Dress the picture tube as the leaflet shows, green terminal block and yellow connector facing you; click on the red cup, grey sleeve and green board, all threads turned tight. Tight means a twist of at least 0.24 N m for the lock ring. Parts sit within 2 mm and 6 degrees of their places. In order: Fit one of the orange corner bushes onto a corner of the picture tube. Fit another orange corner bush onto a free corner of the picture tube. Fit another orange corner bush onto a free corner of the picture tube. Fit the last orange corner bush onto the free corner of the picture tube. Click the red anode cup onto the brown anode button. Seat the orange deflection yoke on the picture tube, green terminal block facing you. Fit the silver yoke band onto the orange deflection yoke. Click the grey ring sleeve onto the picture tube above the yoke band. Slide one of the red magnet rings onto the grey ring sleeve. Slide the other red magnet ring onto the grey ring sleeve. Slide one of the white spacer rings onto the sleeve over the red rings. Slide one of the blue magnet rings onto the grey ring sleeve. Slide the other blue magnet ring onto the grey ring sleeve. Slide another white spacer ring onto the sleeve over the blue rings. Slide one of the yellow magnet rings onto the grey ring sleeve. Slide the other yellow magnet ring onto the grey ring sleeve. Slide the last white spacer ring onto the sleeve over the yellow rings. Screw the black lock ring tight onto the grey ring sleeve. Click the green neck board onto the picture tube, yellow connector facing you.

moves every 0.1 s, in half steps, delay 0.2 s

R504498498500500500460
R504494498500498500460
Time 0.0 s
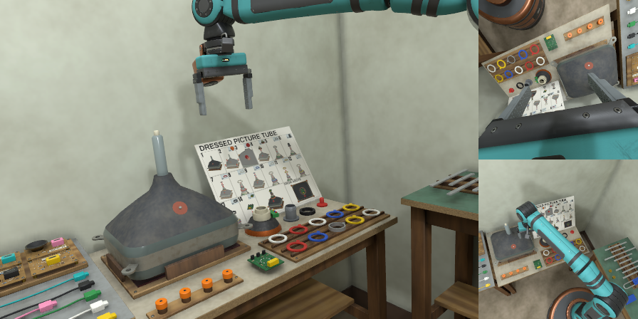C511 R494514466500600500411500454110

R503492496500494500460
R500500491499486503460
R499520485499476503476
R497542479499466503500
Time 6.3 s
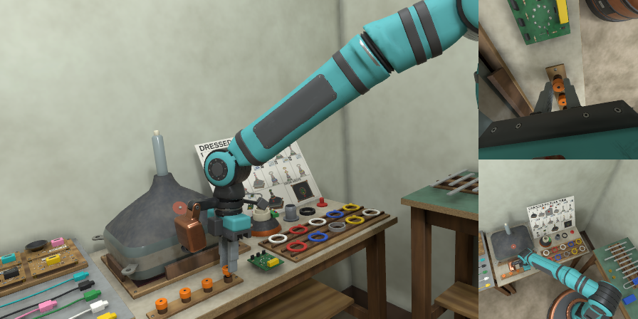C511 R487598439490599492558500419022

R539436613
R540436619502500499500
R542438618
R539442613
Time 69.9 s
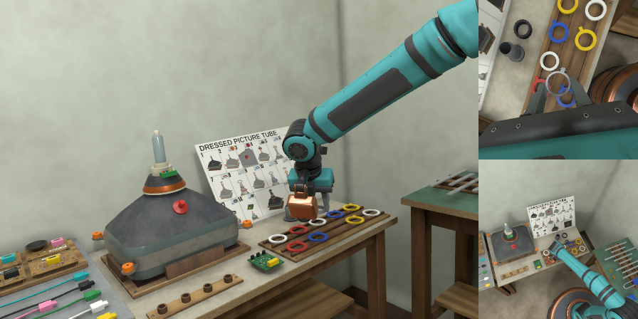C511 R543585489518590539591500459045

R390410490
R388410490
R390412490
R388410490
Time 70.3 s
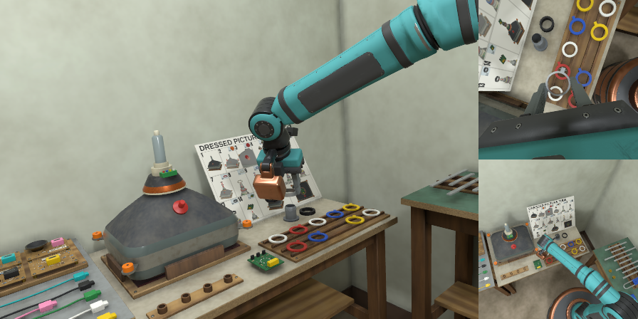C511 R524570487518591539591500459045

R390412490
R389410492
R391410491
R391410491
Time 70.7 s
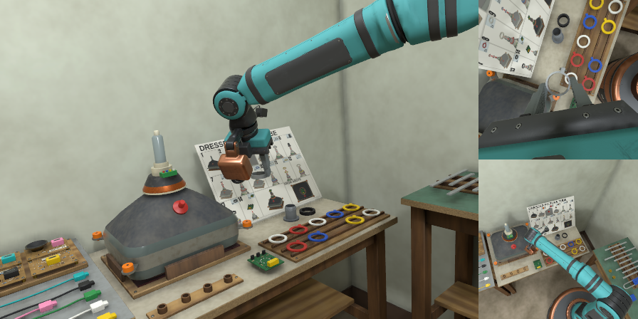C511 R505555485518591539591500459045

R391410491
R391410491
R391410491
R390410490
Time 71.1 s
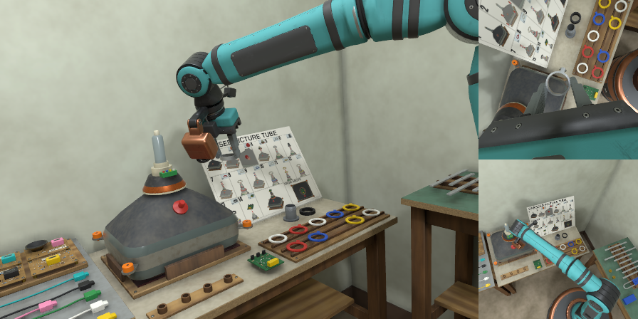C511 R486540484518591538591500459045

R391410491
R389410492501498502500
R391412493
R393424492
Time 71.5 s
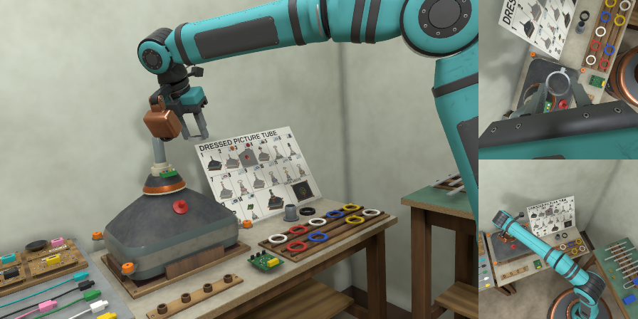C511 R464523482517591538591500459045

R402442492
R422474495
R448500496
R474514498500500500500
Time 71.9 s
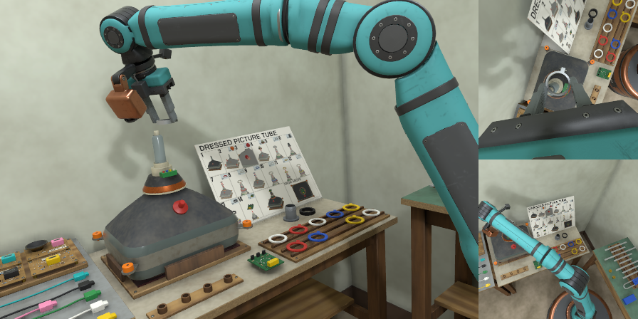C511 R448515480517591539591500460045

R491514500
R500508500
hold
hold
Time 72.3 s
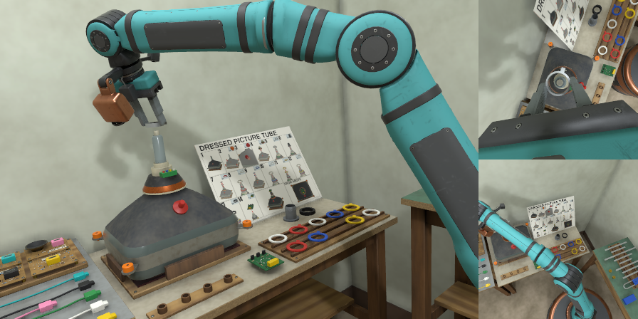C511 R446518480517591539591500460045

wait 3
R504496500
hold
hold
R504508498500498500500
R503522496502496499500
R503546496508494498500
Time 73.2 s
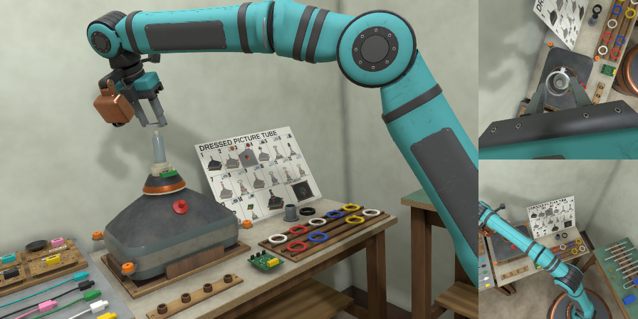C511 R446519480517591539592500460045

R502568495515496494500
R502584495520498491500
R502588495522500490500
R502574495519500492500
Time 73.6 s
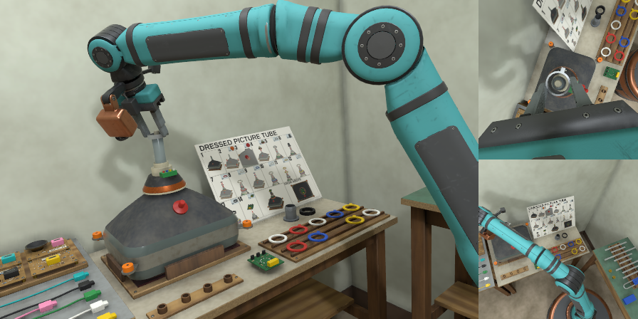C511 R446528480519587545592500462045

R503554496513500495500
R503532496
R501516497
R502506499
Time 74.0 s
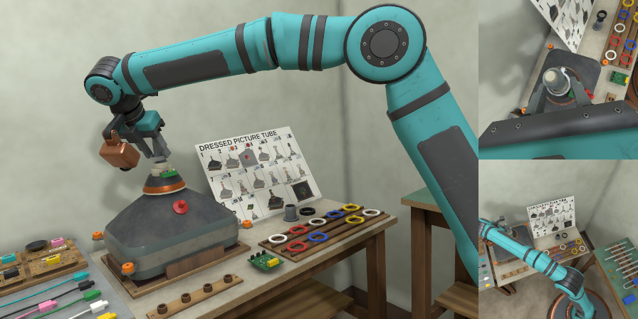C511 R446539479522582553592500462045

R504502503
R506500506
R507498508
R506498506493500504500
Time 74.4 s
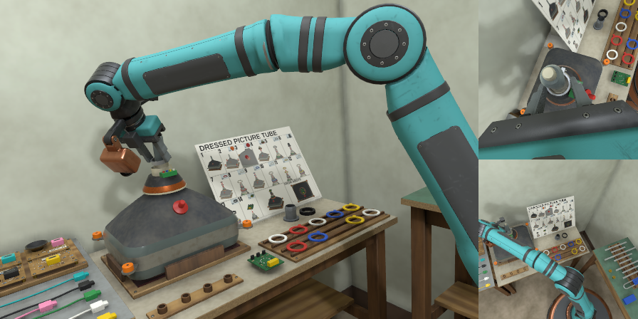C511 R446541480522582553592500462045

R504498503486500508500
R504500503478500510500
R503500501478500510500
R502502499481500508500
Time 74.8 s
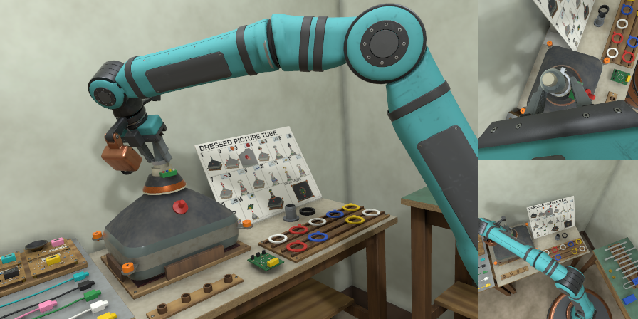C511 R446541480519587545592500462045

R501502497489500506500
hold
R503498496
hold
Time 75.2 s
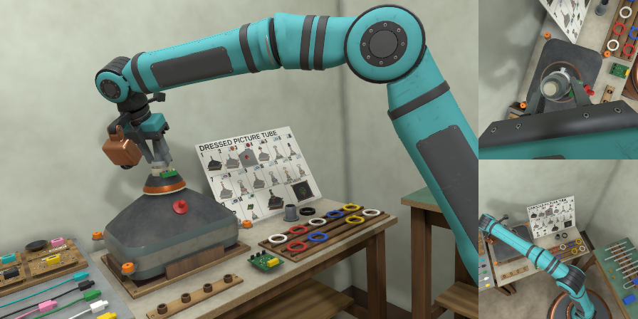C511 R446542480516590539592500462045

hold
R504504498
R504508498
R504508498
R502502499500500500512
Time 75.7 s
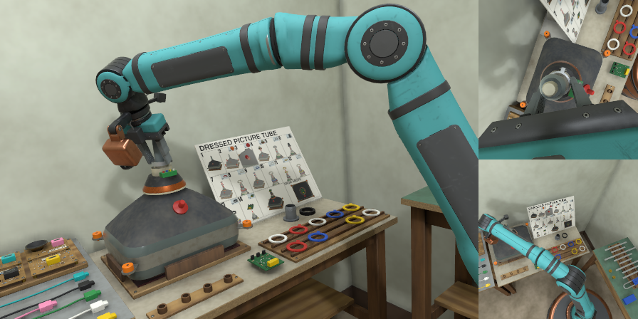C511 R446543480516590539592500462045

hold
hold
hold
hold
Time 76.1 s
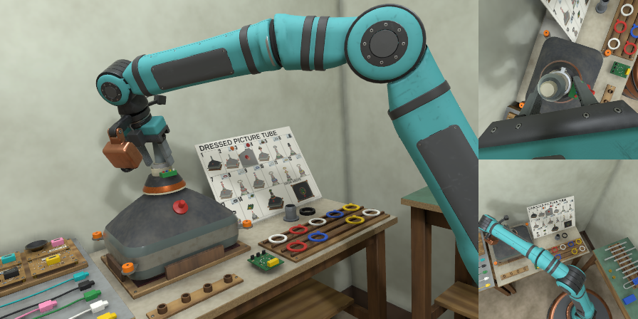C511 R446544480516590539592500462057

R504484498498500501500
R504466498497504504500
R504434498497508506500
R504408500496512509500
R512388505494516510500
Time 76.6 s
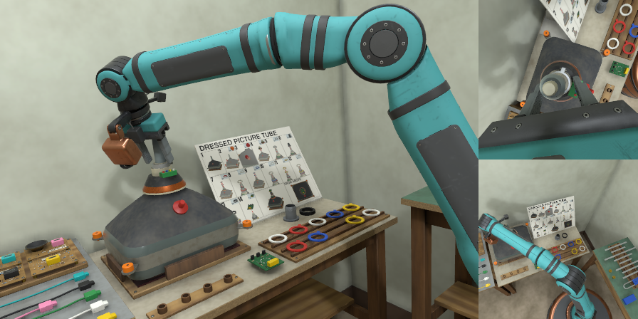C511 R446539480516591538592501460057

R526386511493520513500
R549408523493524513500
R574440535493526513500
R597478548493524513500
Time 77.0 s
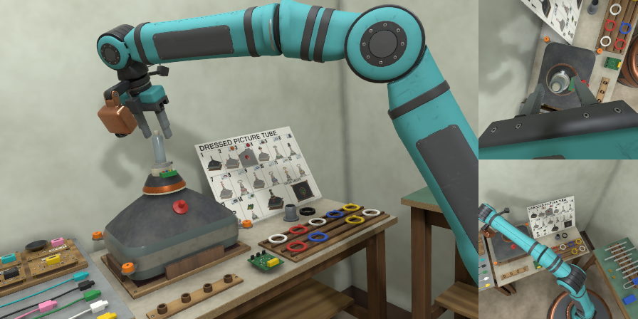C511 R451521482513594532586506449057

R609508554492524511500
R616530558492522511500
R614542559492522511500
R613550557492522511500
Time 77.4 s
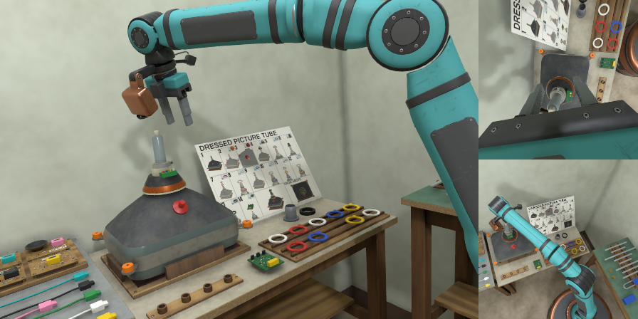C511 R468522492511596526577508437057

R610554556491522509500
R607562554493522508500
R604566553493522508500
R602572549493522508500
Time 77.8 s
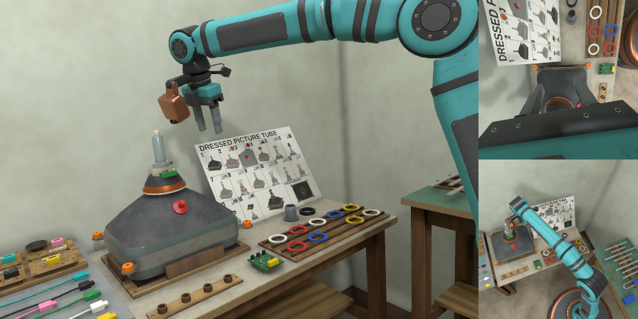C511 R486532501508598520568509427057

R599578548491522509500
R594584547490522507500
R591588546490524507500
R587592544492522507500
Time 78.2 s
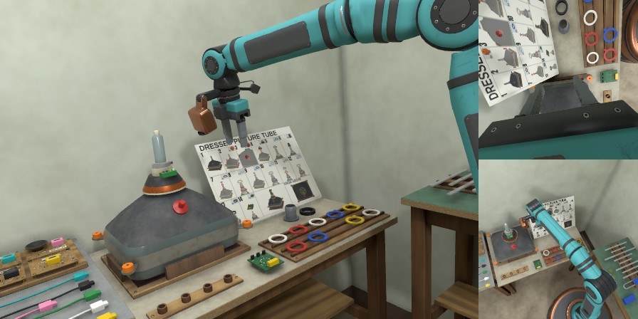C511 R500544509506599515559509420057

R586596542492522507500
R584596541492522507500
R584598541492522507500
R582598542491522505500
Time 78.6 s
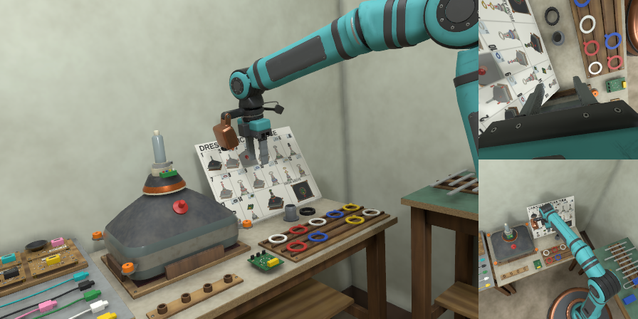C511 R516563517503600509546506411057

R580600538491522505500
R571602534491522505500
R561602528493520504500
R543586520495516503500
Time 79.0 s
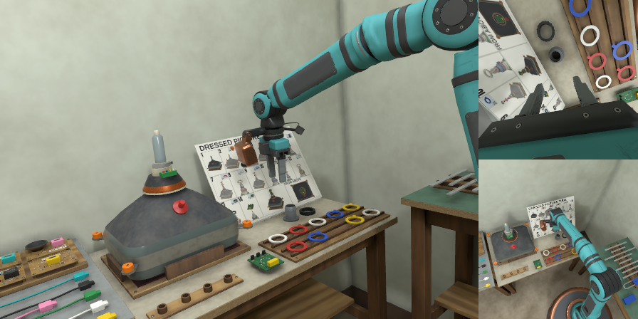C511 R529580524501600503534502406057

R527568512496512502500
R514542504
R505524502498504501500
hold
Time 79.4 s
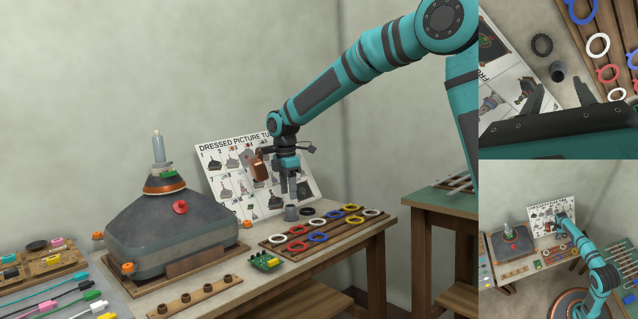C511 R533591526500600501528501404057

hold
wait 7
R499498498
hold
hold
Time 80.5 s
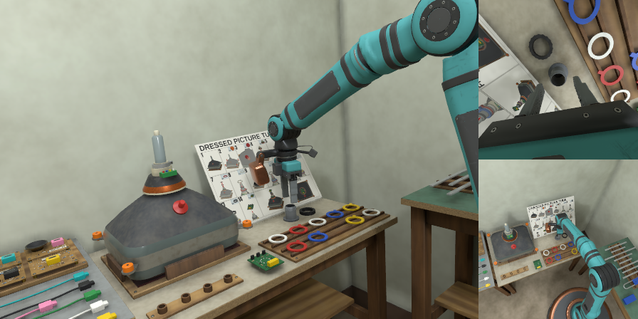C511 R533592526500600500527500404057

hold
R502512499
R500528500
R500552500
R500566500
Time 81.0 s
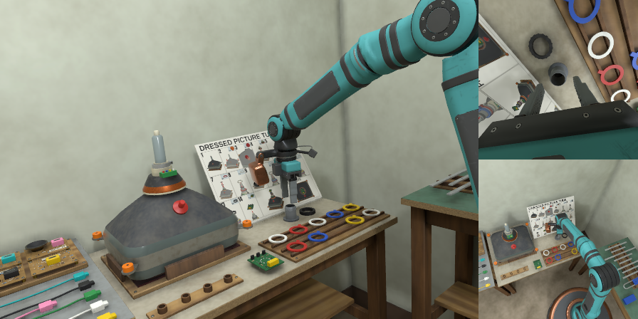C511 R533594526500600500527500404057

R501564497
R501552497
R501528497
R502512499
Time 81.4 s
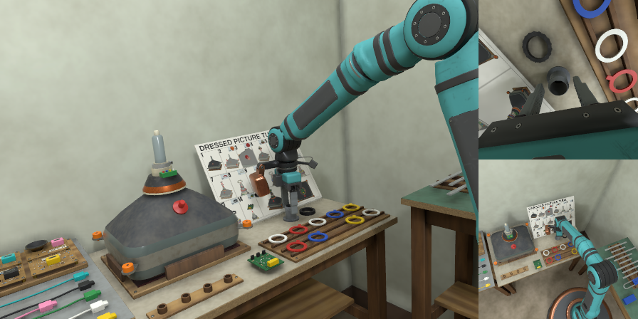C511 R533605526500600500527500404057

hold
R502500499500500500469
hold
hold
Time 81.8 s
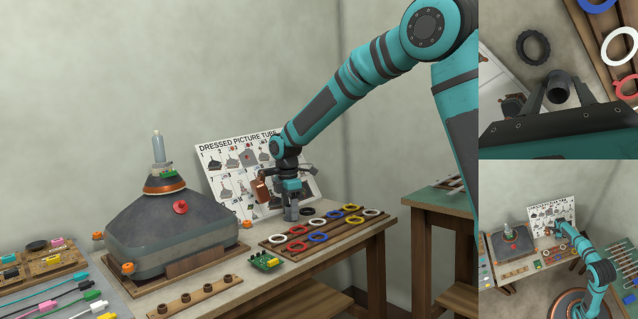C511 R533607526500600500527500404057

hold
R500494500
R500482500500502500500
R496466497500506500500
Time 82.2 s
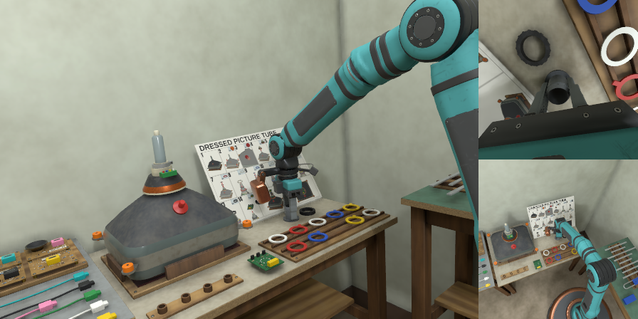C511 R533607526500600500527500404036

R488438491500518500500
R474412485500530500500
R458396477500542500500
R444394469500546500500
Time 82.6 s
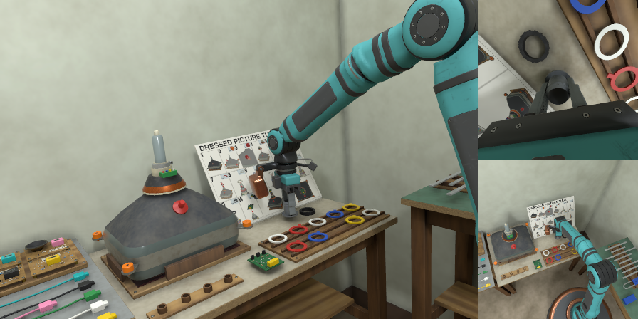C511 R530596525500600500516500401036

R435400465500548500500
R429402461501550502500
R428404460501550502500
R428404460500550500500
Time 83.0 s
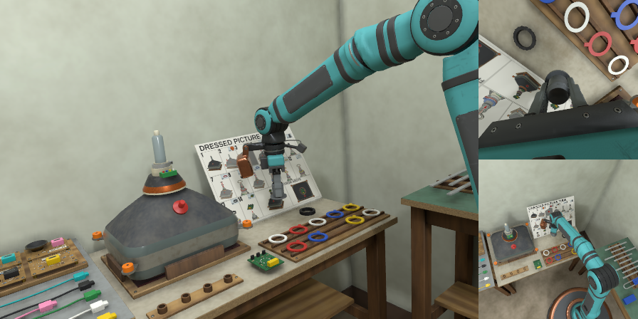C511 R519580519500600500487500401036

R428404460500548500500
R426404460500548500500
R428404460500550500500
R429406461498550501500
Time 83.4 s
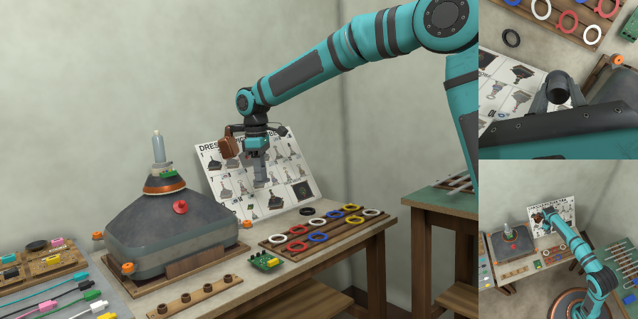C511 R507564513500600501460501408036

R429406461498550501500
R429406461498548501500
R428404460500548500500
R428404460500548500500
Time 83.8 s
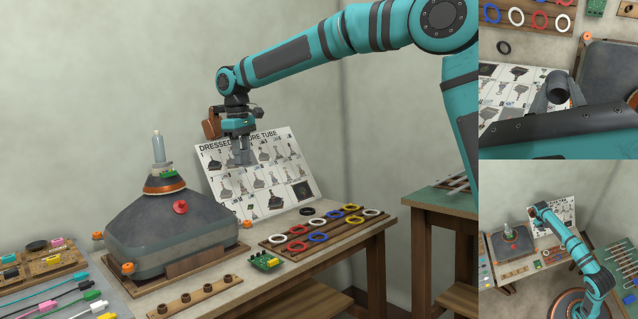C511 R494548506500600500435500424036

R428406460501550502500
R428408460501550502500
R425412459500550500500
R422416458500550500500
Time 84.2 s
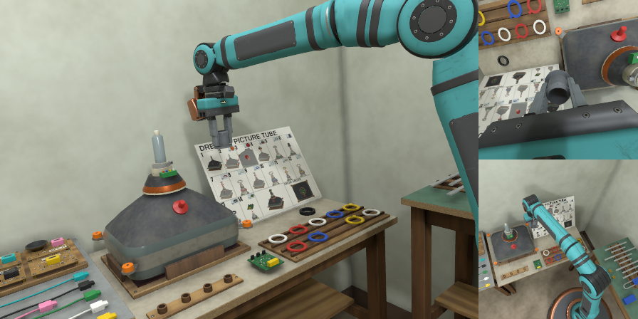C511 R482533499500600501416500446036

R422422456500550500500
R419430455498548501500
R415438453498548501500
R412450452498548501500
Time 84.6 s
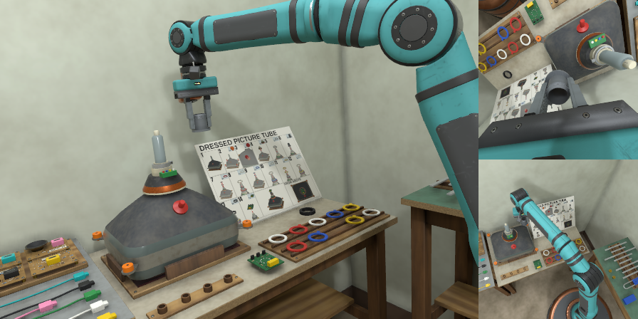C511 R470521493500600500405501469036

R409466449500548500500
R409480449500546500500
R422496456500538500500
R441508466500530500500
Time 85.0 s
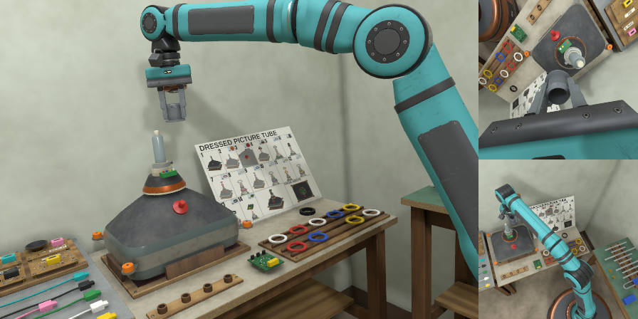C511 R454515485501600500400501497036

R466514480
R485510490499510503500
R498506496
R502502499
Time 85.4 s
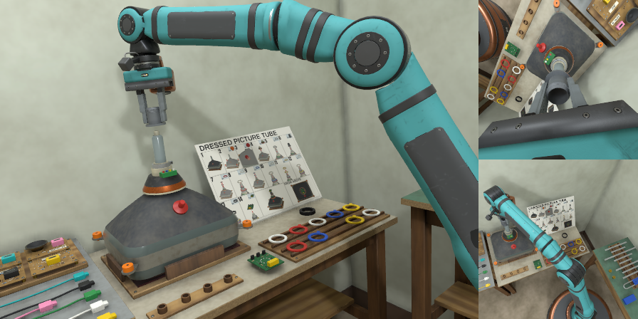C511 R446517480500600500401500510036

R504498498500500500500
hold
hold
hold
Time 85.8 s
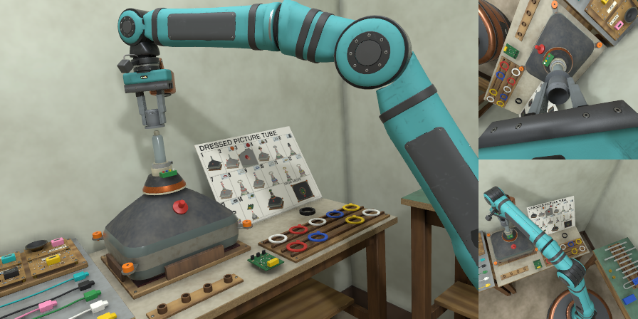C511 R446518480500600500401500511036

hold
hold
R504496500
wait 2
R504508500
R503522501
R503534501
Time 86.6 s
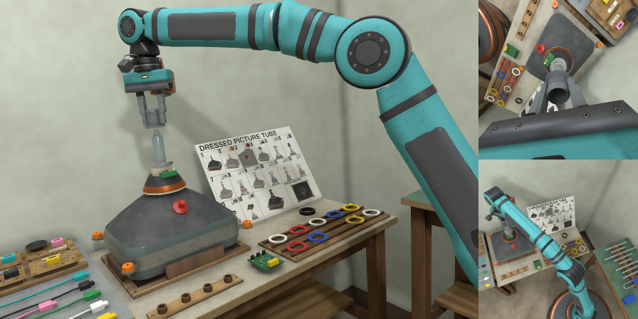C511 R446518480500600500401500511036

R503538501
R504542498
R504548498
R504564498
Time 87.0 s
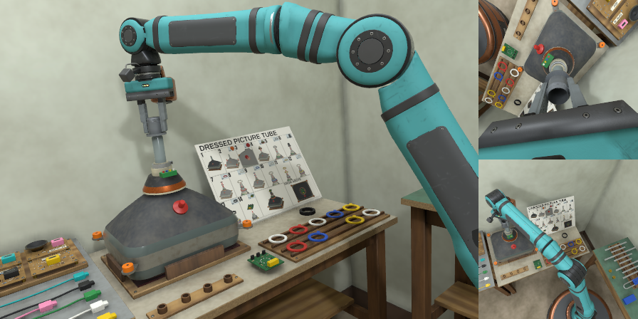C511 R446526481500600500401500511036

R502574499
R504568498
R502552499
R504538498
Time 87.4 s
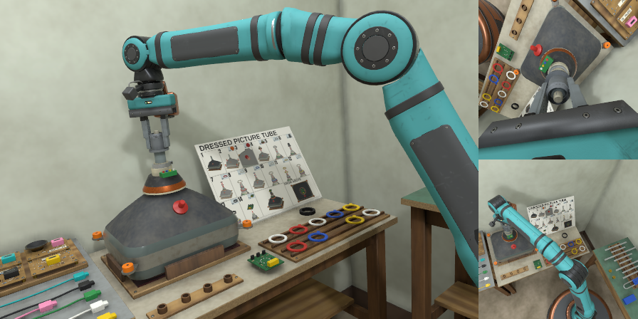C511 R446536481500600500401500511036

R502532499
R502530499
R504532498
R504534498502500499500
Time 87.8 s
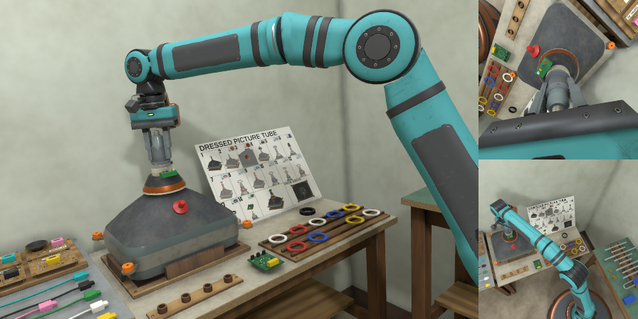C511 R446541481500600500401500511036

R504532498
R502518499
R502506499
R502496499
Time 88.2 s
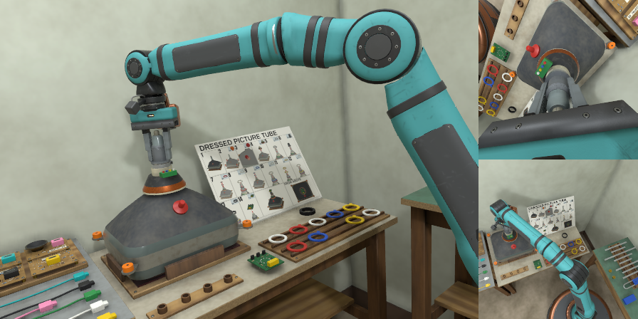C511 R446541481500600500401500510036

R504490498
R504488498
hold
hold
R504496498
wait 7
R502496499500500500530
hold
hold
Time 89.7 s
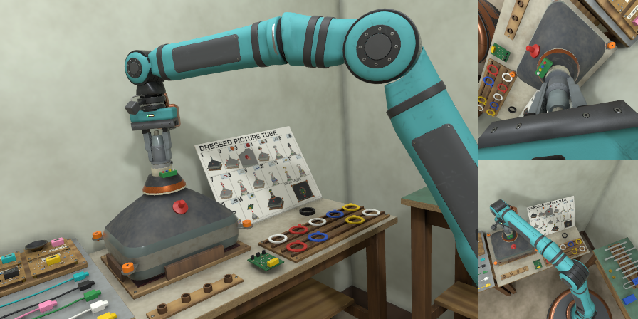C511 R446541481500600500401500510036

hold
hold
R504488500
R504470498500498500500
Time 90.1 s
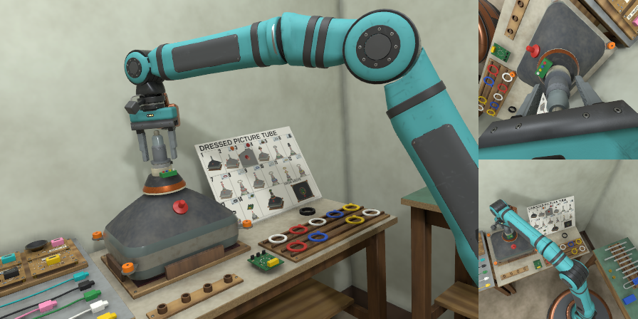C511 R446541481500600500401500510066

R504442498500494500500
R502414499500490500500
R507392496500486500500
R514382492500484500500
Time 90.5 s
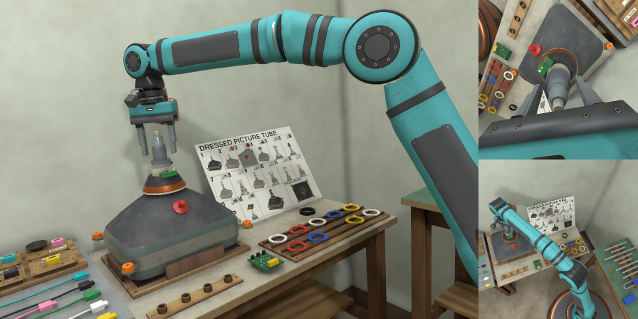C511 R446531480500600500400500507066

R532394483500482500500
R551422472500480500500
R572466461500480500500
R591506450500480500500
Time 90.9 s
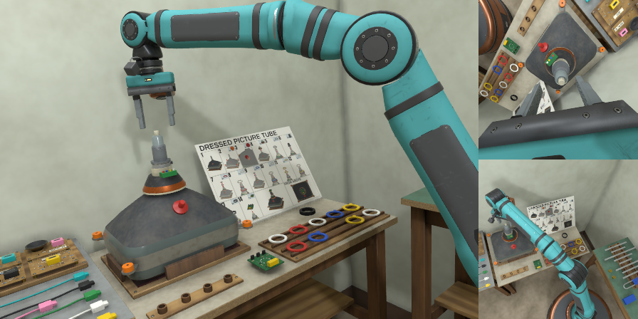C511 R450516478500600500400500498066

R603536446500482500500
R608556448500482500500
R606568456500482500500
R603576464500480500500
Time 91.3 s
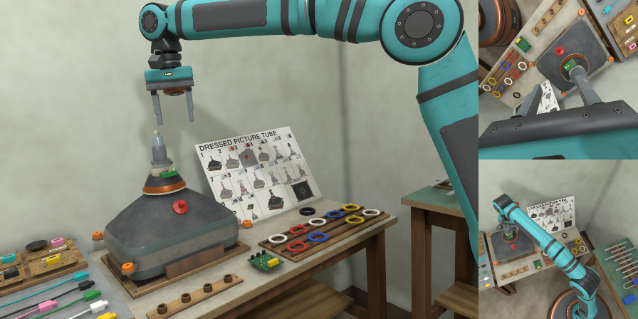C511 R466520470500600500401500486066

R602582474500480500500
R600588480500480500500
R597592486500482500500
R595596490500482500500
